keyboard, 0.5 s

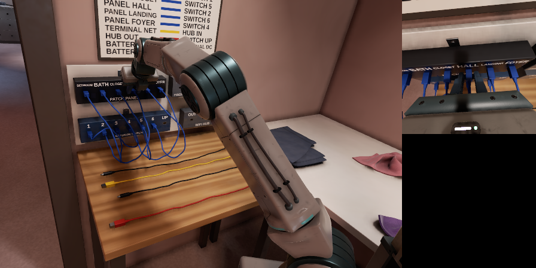R -207 297 885, -34 72 60, 86 -1 50, 24. Base. Camera 555, 5 45 89, 99 -11 0

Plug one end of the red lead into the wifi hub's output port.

> d41 r34 s33 e4 j1
